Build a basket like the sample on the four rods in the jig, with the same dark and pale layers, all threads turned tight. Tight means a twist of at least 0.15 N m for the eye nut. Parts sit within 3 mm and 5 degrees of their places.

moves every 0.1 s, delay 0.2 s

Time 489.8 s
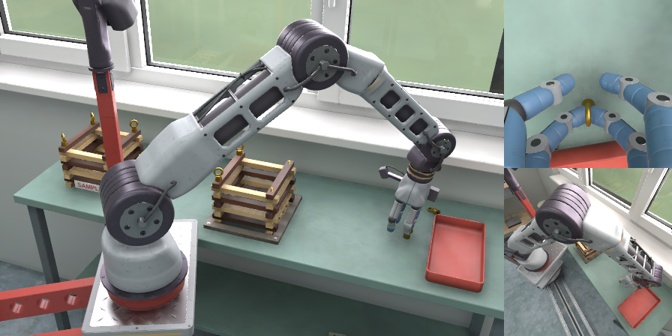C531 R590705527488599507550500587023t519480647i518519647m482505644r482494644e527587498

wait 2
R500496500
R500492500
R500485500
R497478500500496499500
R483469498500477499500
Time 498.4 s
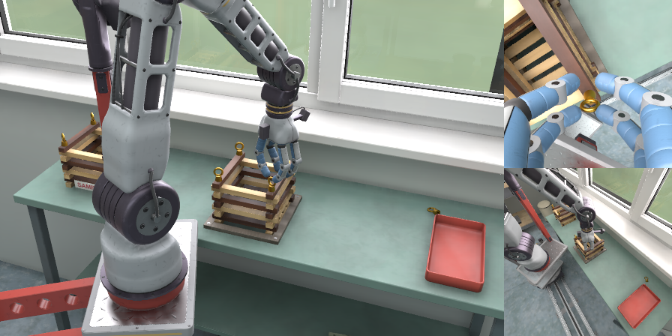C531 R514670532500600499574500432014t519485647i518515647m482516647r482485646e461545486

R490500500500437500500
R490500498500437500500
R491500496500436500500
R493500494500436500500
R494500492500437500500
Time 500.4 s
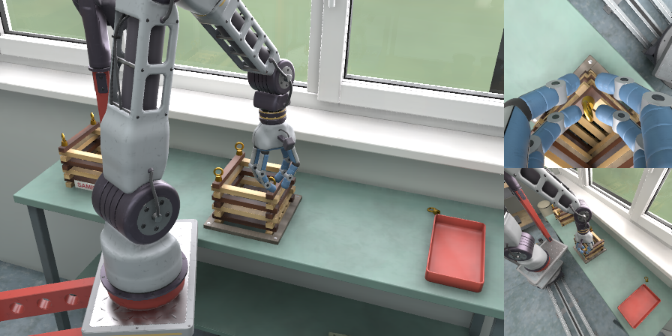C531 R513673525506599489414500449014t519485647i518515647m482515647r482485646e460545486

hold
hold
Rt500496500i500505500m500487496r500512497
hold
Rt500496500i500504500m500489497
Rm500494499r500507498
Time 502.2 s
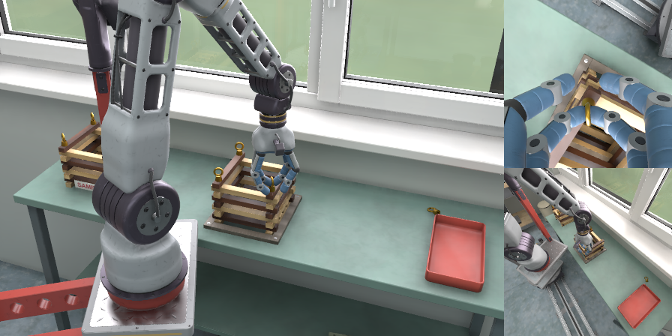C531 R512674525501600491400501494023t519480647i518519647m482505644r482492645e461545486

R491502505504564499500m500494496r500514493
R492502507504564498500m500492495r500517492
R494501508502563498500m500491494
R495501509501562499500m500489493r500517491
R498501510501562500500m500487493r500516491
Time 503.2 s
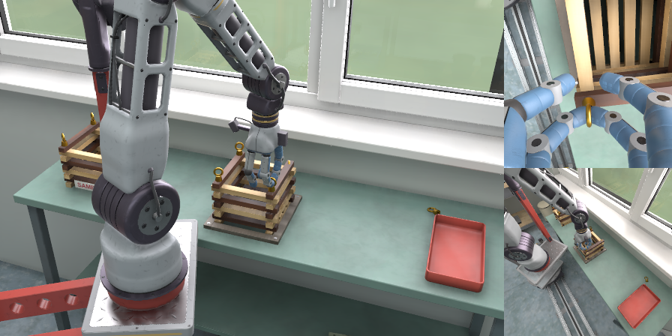C531 R507675531500600500554500584023t519480647i518519647m482506644r482495644e459544485

R509501504501564500500m500490497r500506497
R509501502500564500500m500487496r500508496
R510501500500564501500m500486495r500510495
R509501498500564501500m500485493r500512493
R508502495500564501500
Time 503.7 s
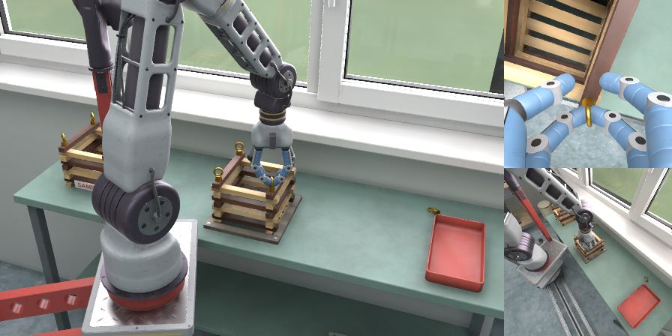C531 R512674534500600499599500489023t519480647i518519647m482505645r482495644e462545488

R507502494499564501500
R505502492499564502500
R503502491499564502500
R501502490500564502500
R498502490500564502500
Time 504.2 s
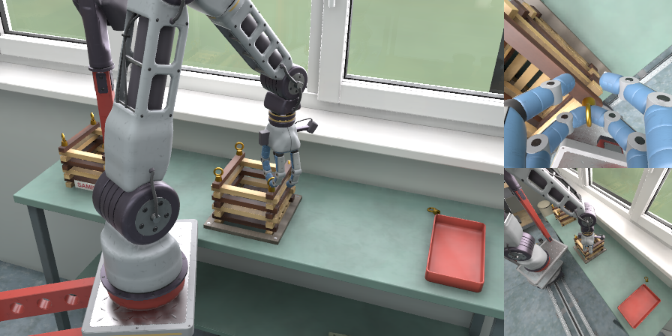C531 R516675530498600499534500406023t519480647i518519647m482505645r482495644e465546488

R496502491500564502500
R495502492501561502500m500495496r500504498
R495502495501542501500r500506498
R497501498m500494495r500508497
Rm500491494r500510496
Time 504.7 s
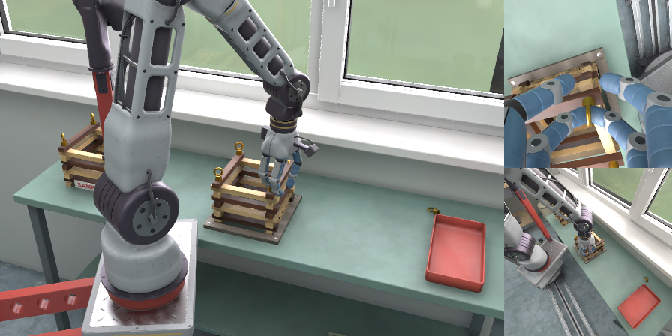C531 R515675526496600504433500426023t519480647i518519647m482505644r482495644e464545485

R499501500500500500500m500488493r500512494
Rm500486493r500514493
Rt500503500i500496500m500507503r500494503
Rt500503499i500496499m500504502r500497501
R500500502499488500500t500506498i500491497m500499500r500502499
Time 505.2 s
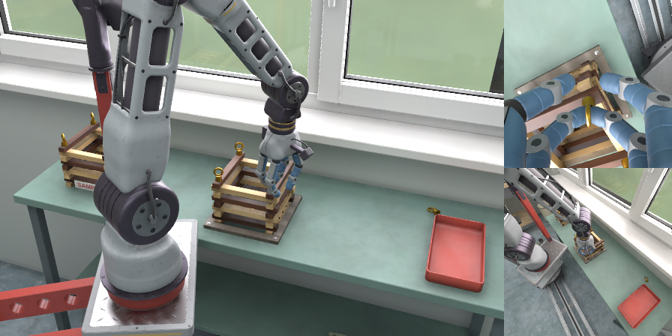C531 R514675526496600504428500431023t519480647i518519647m482506644r482495644e463545484

R503498505499465499500t500503500i500498500m500509502r500488502
R504495508499446498500r500487503
R503492510500438498500m500507501r500486502
R501491510500436498500r500495501
R499491510500436498500r500501500
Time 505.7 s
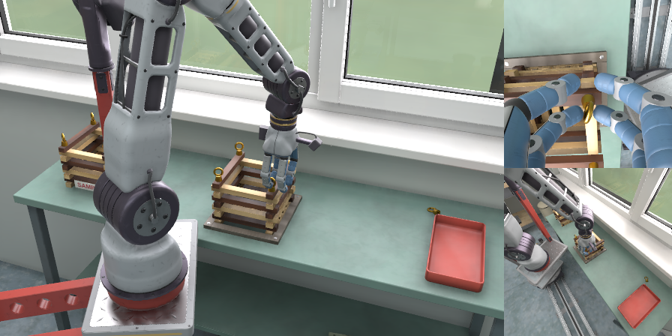C531 R515674528497600501472500404013t519485646i518515646m482514646r482485647e464545485

R496493509501436498500
R495496508501437498500r500503500
R493498507501437498500r500502500
R492499506501437499500
R490499504501436500500
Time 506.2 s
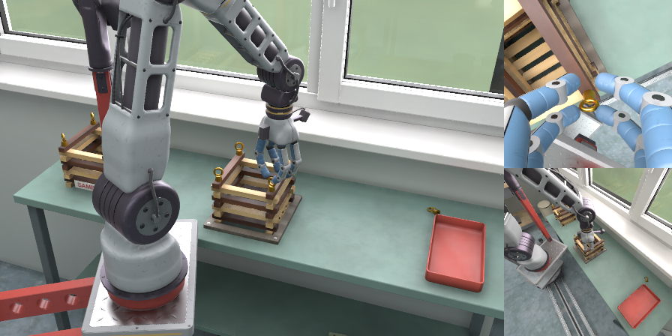C531 R514670532500600499574500432014t519485647i518515647m482515646r482484647e462545486

R490500501501436500500
R490500498500437500500
R491500497500437500500
R492500495500436500500
R493500493500436500500
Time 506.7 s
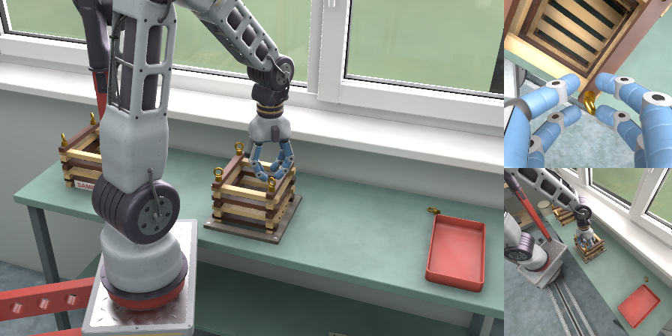C531 R509670533500600500593500536014t519485647i518515647m482515646r482485647e459544484

R494500491500437500500
R496500491500437500500
R499500491500437500500
R501500491500438500500
R503500491499438501500
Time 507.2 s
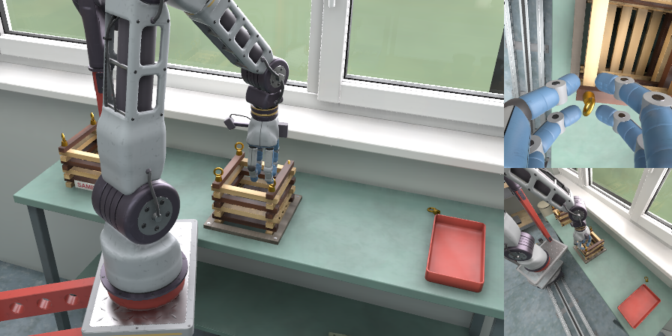C531 R506670529500600500509500600014t519485647i518515647m482515646r482485647e456544482

R505500491498438502500
R507500493497437503500
R508499495496436503500
R509501497496436502500
R509504499496436500500
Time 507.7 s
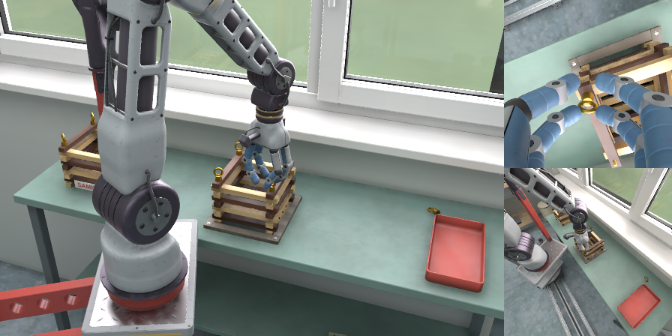C531 R508670525497600496416500554014t519485647i518515647m482515646r482485647e457544481

R509508501495437499500
R508511503495437498500
R507511504496446498500
R503507502498468499500
R501502501
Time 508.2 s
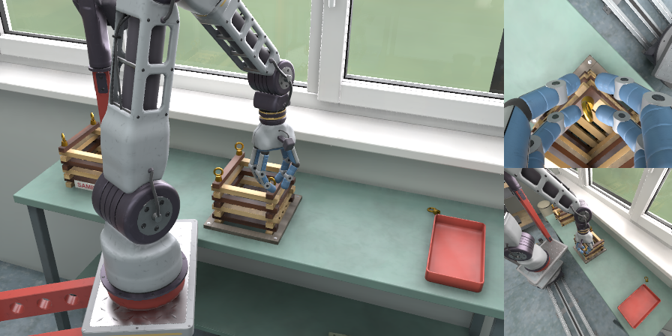C531 R513673525506599489414500449014t519485647i518515647m482515646r482485647e460545485

hold
hold
Rt500495500i500505500m500494501r500505500
Rm500487497r500513496
Ri500504500
hold
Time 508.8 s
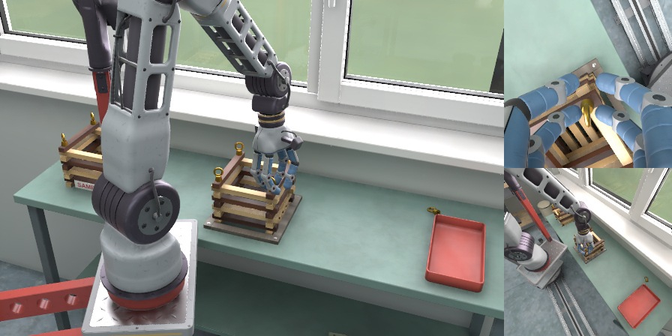C531 R514674526509599489424499435018t519483647i518517647m482513647r482487647e461545486

Rm500493497r500513494
Rm500489495r500516492
Rm500485492
Rm500484491r500517491
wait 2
R497500498502524501500
R494500496503549501500
R492501497504563502500
R491501498504564501500
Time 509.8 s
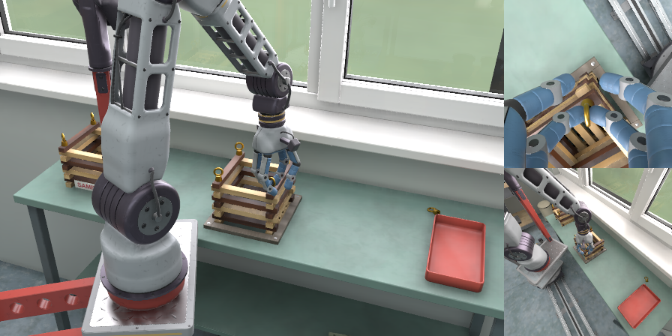C531 R513674525506599489412500452023t519480647i518519647m482507645r482491646e461545486

R491501501505564500500
R490501503505563499500
R491500505504563498500
R492500506503563498500
R494500508502562498500
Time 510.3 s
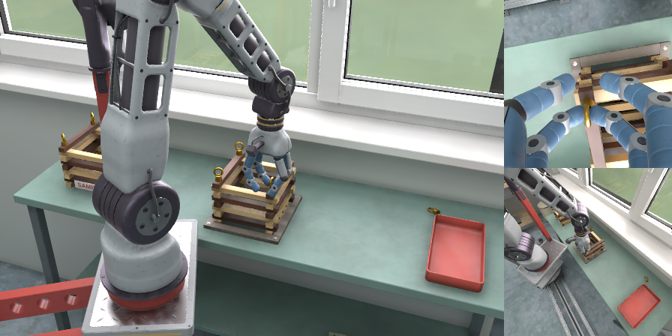C531 R508675525498600497418500557023t519480647i518520647m482507645r482491645e460545484

R496500509501562499500
R498500510501562500500
R500500510501563500500
R502500509500563500500
R504500508500563501500
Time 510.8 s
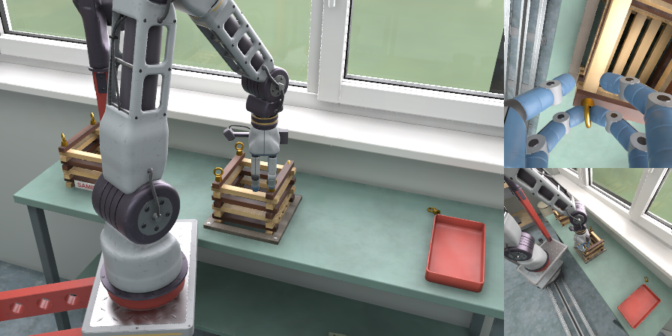C531 R507675530500600500513500599023t519480647i518520647m482507645r482491645e459544484

R506500507500563501500
R508501506500564501500
R509501504500564500500
R509500502500564500500
R509500500500564500500
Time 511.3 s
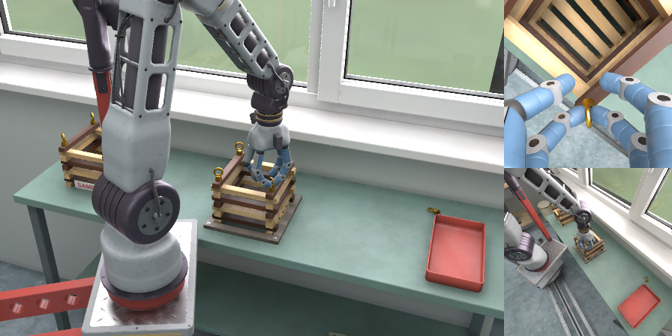C531 R510675533500600500595500533023t519480647i518520647m482508645r482492645e462545487

R509500497500564501500
R508501495500564501500
R507501494499564501500
R505501492499564502500
R503501491499564502500m500488495r500508496
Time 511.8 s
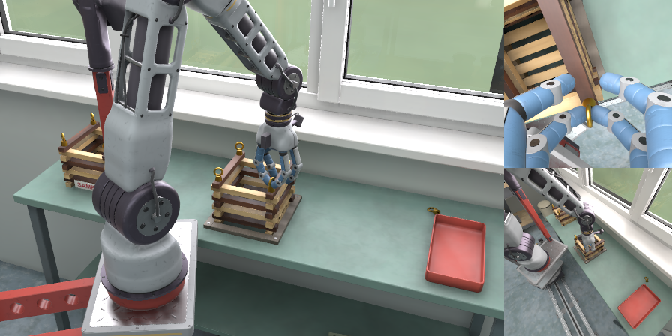C531 R514675532500600500571500430023t519480647i518520647m482509645r482493645e464546488

R501501490500564502500m500485494r500512494
R499501489500564502500m500484493r500516492
R496501490501564503500m500483492r500516491
R495501491501561503500
R495501494500541502500
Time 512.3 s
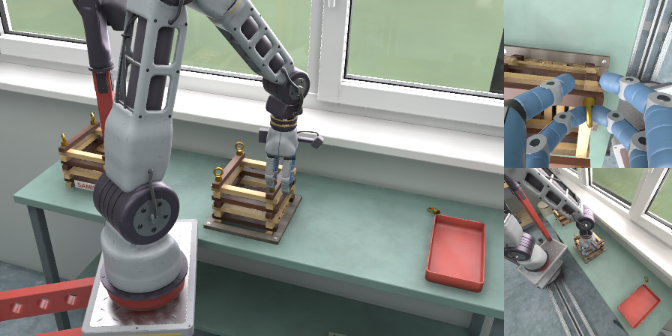C531 R516675527497600501468500405023t519480647i518520647m482509646r482493645e465546486

R497501497500518501500
hold
hold
Rt500501500i500498500m500502501r500496502
R499500501499495500500t500505500i500495500
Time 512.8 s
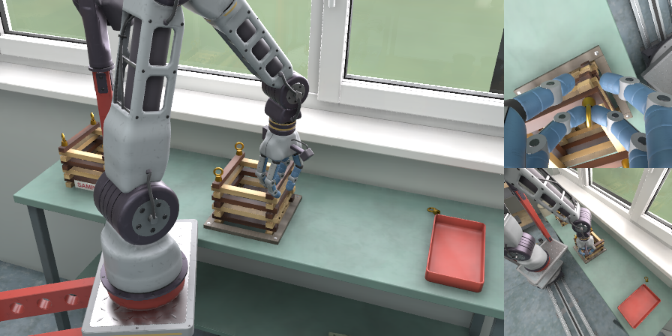C531 R515675525496600504428500431023t519480647i518520647m482509645r482492645e463545484

R501498504499475499500t500504499i500494498m500497499r500502500
R504495507499452498500t500508497i500488495m500494496r500506496
R504493509499439498500t500501500i500499500m500506500r500495500
R501492510500436498500m500508502r500492501
R500490510500436498500m500509503r500492502
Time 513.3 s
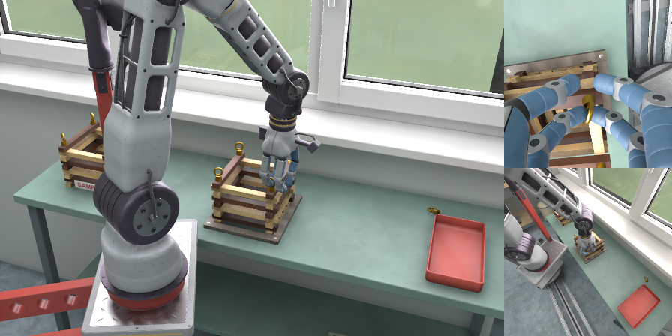C531 R515674527497600501464500407008t519487645i518511644m482507644r482492645e464545485

R497491510501436498500m500506502
R496495509501437498500m500502500r500499500
R494497508501437499500m500499499
R492499506501437499500r500502499
R491499504501436499500r500501500
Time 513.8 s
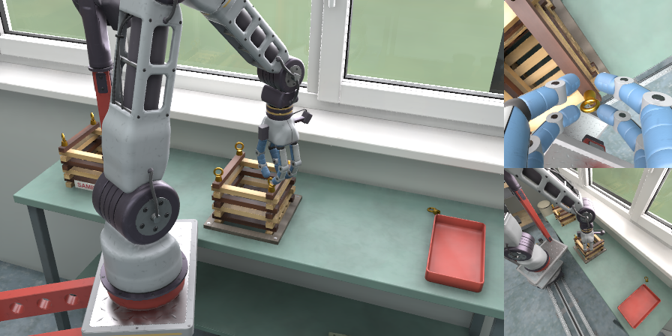C531 R514671532500600499567500426014t519485646i518515646m482517647r482484647e462545486

R490500502501436500500
R490500500500437500500
R490500497500437500500
R491500495500436500500
R493500494500436500500
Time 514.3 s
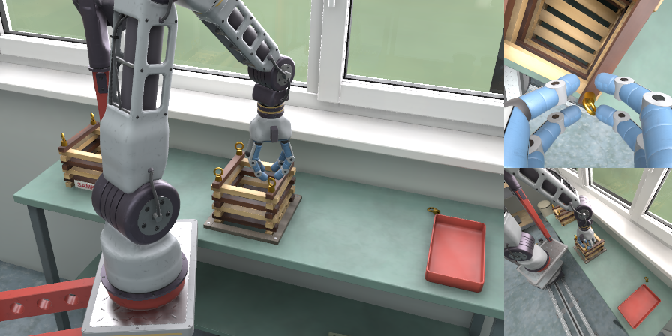C531 R510670533500600500596500528014t519485646i518515646m482515646r482485647e459544485

R494500493500436500500
R496500491500437500500
R498500490500437500500
R500500490500438500500
R502500491500438501500
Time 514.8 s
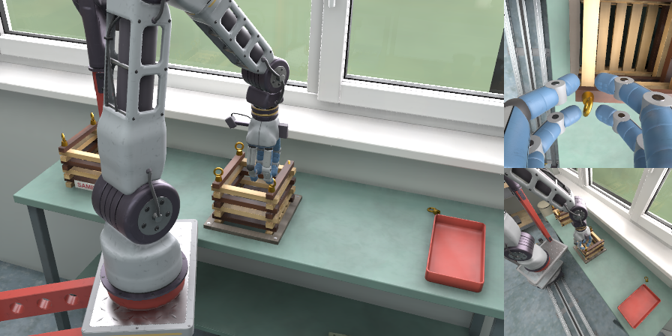C531 R507670530500600500518500598014t519485646i518515646m482515646r482485647e457544482

R504500492499438502500
R506500493498437502500
R508499494496437502500
R509500496495436502500
R509502499495436501500
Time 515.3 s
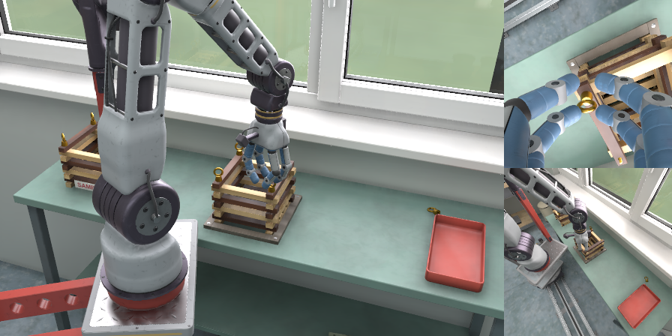C531 R508670525497600497421500561014t519485646i518515646m482515646r482485647e457544481

R509506500496436500500
R508510502496437499500
R507512503496440498500
R504509503497459498500
R502504502499482499500
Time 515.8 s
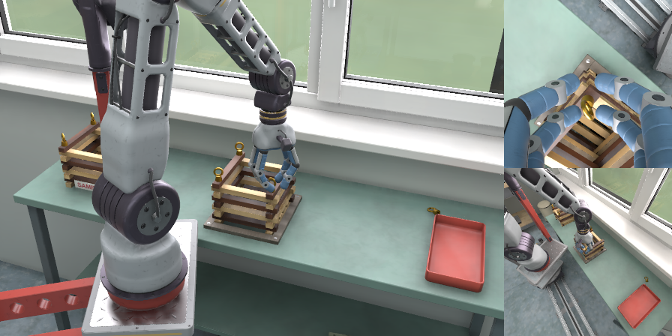C531 R513673525505599489410499456014t519485646i518515646m482515646r482485647e460545485

hold
hold
hold
Rt500496500i500505500m500487496r500513496
hold
Rm500489497r500511497
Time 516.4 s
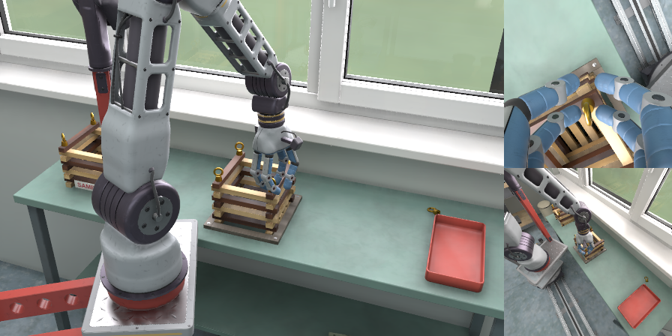C531 R514674526509599489424499434014t519485646i518515646m482515646r482485647e461545487

Rm500492498r500508497
Rm500488496r500514495
Rm500486495r500515493
Rm500485493r500516491
Rm500483491r500517491
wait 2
R497501498501524500500
R494501496503549501500
R492501496504563502500
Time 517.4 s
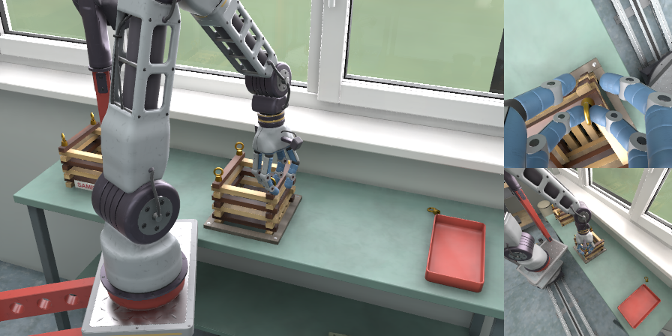C531 R514674526509599489424499435023t519481646i518520646m482507645r482491646e461545486

R491501498505564501500
R491501500504564500500
R491501502504563499500
R491501504504563499500
R492501506504563498500
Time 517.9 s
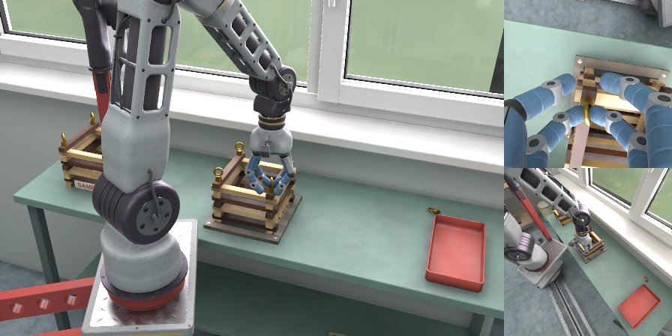C531 R510675525499600493404501527023t519481646i518520646m482507645r482491646e461545485

R494501508502563498500
R495501509501562499500
R498501510500562500500
R500501510500562501500
R502501510500563501500
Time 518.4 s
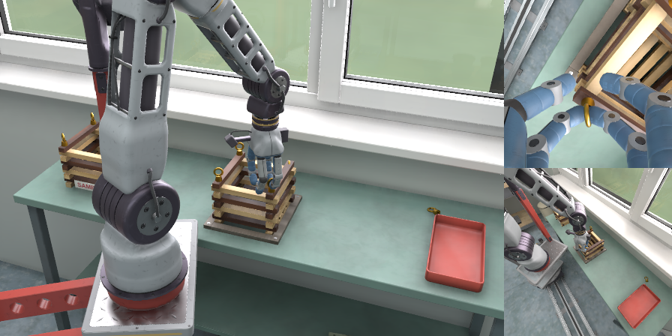C531 R507675528500600500481500598023t519481646i518520646m482504644r482491646e459544484

R504501509501563500500
R505501507500563500500
R507501506500564501500
R508501504500564501500
R509501502501564500500
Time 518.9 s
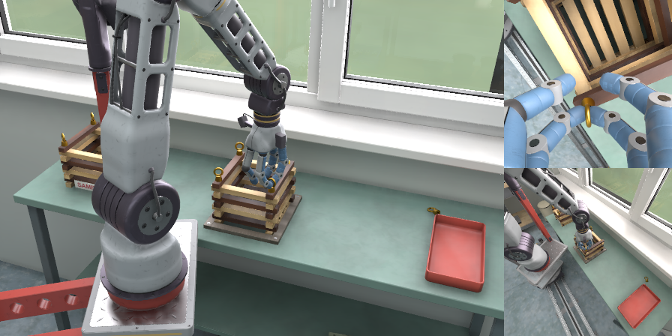C531 R508675532500600500578500562023t519481646i518520646m482505644r482492646e461545486

R509501500500564500500
R509501498500564501500
R508501496499564501500
R507501494499564501500
R505501492499563502500
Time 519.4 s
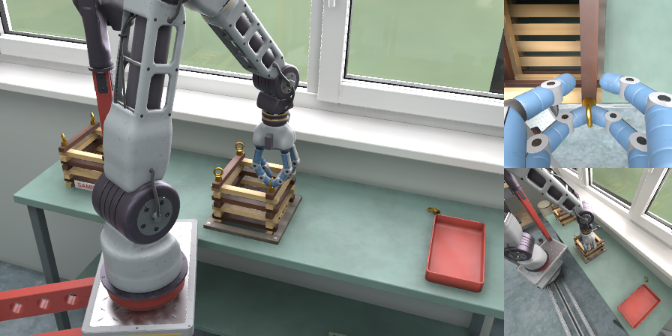C531 R513675533500600500590500457023t519481646i518520646m482506644r482496644e464546488

R503501491500564502500
R501501490500564502500
R499502489500564502500
R496502490500564502500
R494501491500561502500
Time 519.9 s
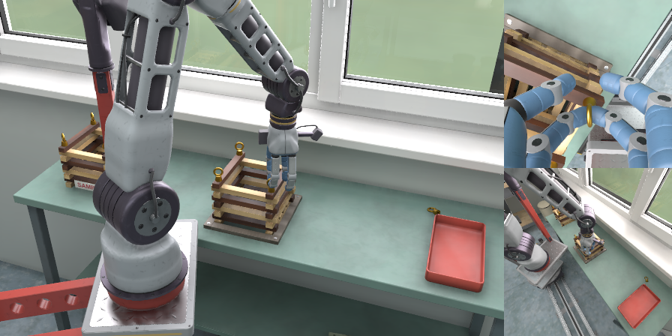C531 R516675529497600500501500400023t519481646i518520646m482506644r482496644e465546487

R495501494500541502500
R497501498500518501500
hold
hold
hold
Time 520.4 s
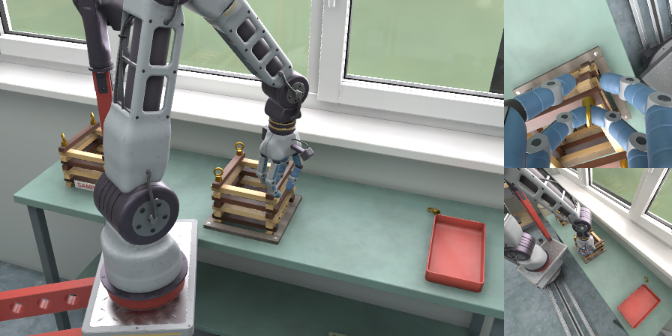C531 R515675525496600503428500431023t519481646i518520646m482505644r482495644e463545484

Rt500503500i500497500m500505502r500494503
R499501501500496500500t500501500i500498500m500504502r500495502
R501499504501477501500t500505499i500493498m500499500r500500499
R504497507501457502500t500502500i500497500m500512502r500488502
R505495509501446502500r500488502
R503493509501444502500m500509501r500488502
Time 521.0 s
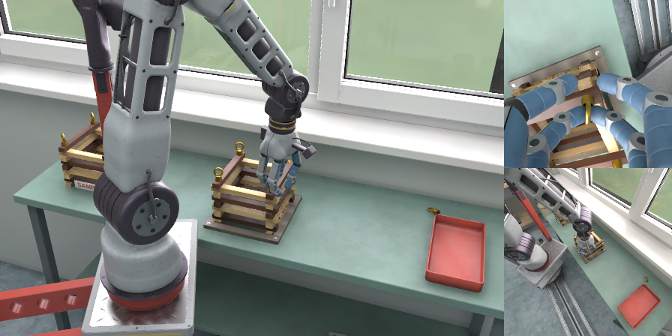C531 R515675526495600503442500418016t519484646i518516646m482507645r482492645e464545485

R501492509501443502500m500502500r500497500
R499492510500443503500m500499500r500502500
R497495509499444503500
R495498509499444502500m500499500r500503500
R494500507498444502500m500499500
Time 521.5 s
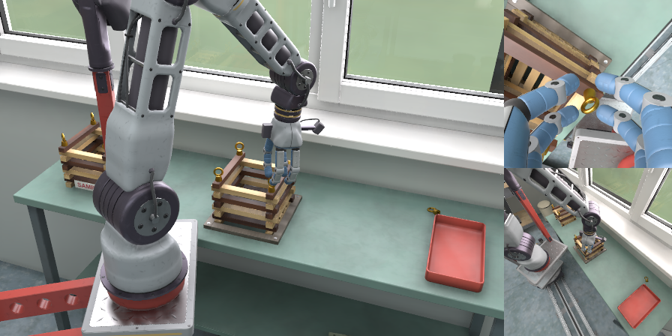C531 R515671531490599496536500407015t519485646i518515646m482516646r482483647e467546488

R493501506498444502500
R491501505498445501500
R490501503498445500500
R490504501497444500500
R490508499497444500500
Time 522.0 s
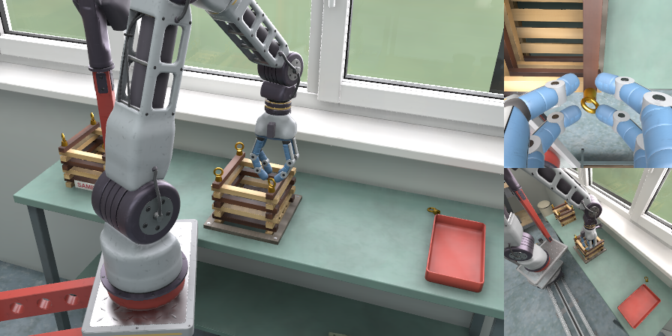C531 R512671534497599485598500478015t519485646i518515646m482515647r482485647e466547492

R490511496497444499500
R491512495498448499500
R495509497499466499500
R498504499
R500500500500498500500
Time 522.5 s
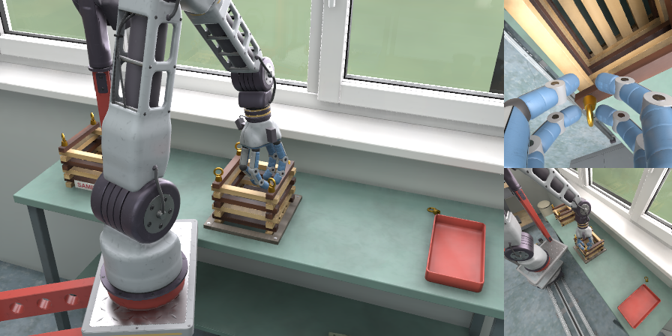C531 R508676533513598485575500566015t519485646i518515646m482515647r482485646e461546491

hold
R500500500
Rt500496500i500504500m500487496r500513496
hold
Ri500504500m500489497r500511497
Rm500490497r500506498
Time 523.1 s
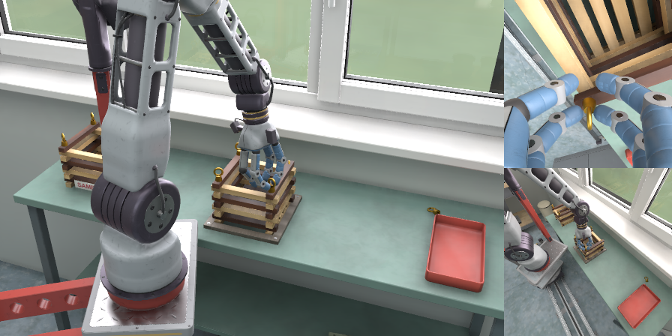C531 R508676532514598485572500570018t519483646i518516646m482510645r482490645e460546491

Rm500486495r500511496
Rm500485493r500514494
Rm500483491r500515493
Rr500516491
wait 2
R504501502500524500500
R508501504500548500500
R510501504500560501500
R511501502500561501500
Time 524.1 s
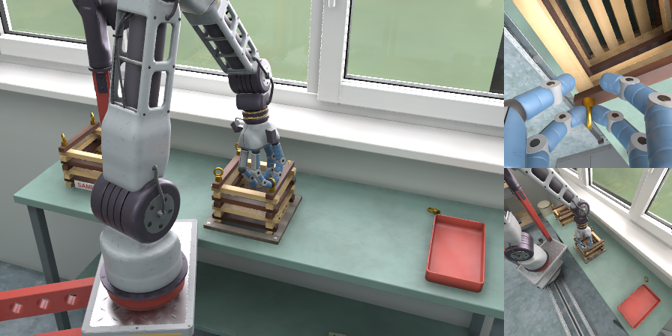C531 R508676533513598484578500562023t519481646i518519646m482509646r482493645e461546492

R511501499500561500500
R510501497500562500500
R509501494500562500500
R508501492500562501500m500491496r500505498
R506501490500561501500m500484493r500509496
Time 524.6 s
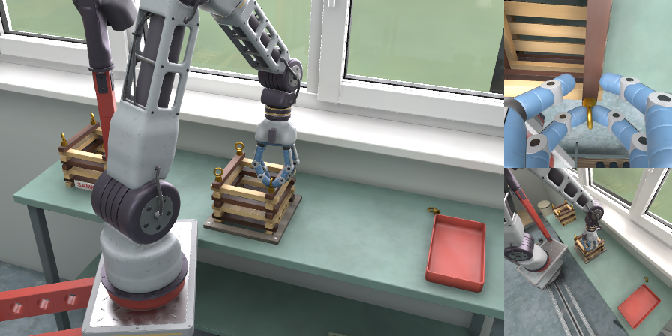C531 R513676534493598481593500463023t519481646i518519647m482510646r482493645e470549497

R504501489500562501500m500483492r500512494
R502501489500562501500r500516492
R500501489500562500500r500516491
R497501489500561500500
R495500489500562500500
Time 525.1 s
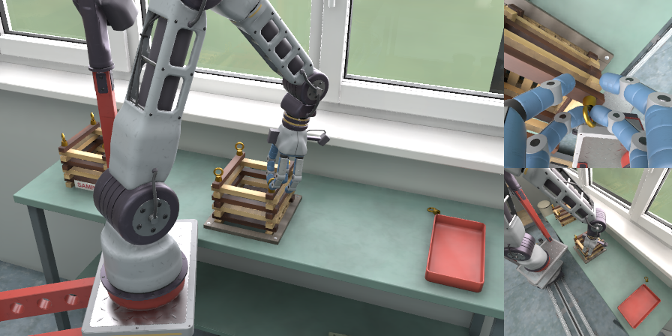C531 R516676530480598498513500401023t519481646i518519647m482510646r482493645e474549492

R493500491500562501500
R492500493500558501500
R494501496500538500500
hold
R499501500500504500500m500489496r500509496
